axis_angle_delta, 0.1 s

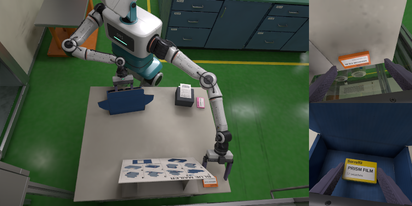R 311 168 842, 42 48 -77, 76 -65 0, 84. L 368 877 844, 52 38 -76, -59 81 0, 122. Base. Camera 745 618 1885, -45 -24 -86, -60 79 9

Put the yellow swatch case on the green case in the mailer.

right position: 0.0 0.0 -0.6; gripper: 8.0
left position: 0.3 0.2 -1.2; rotation: -0.97 -0.21 0.15 0.2
base: 0.0 0.0 0.0
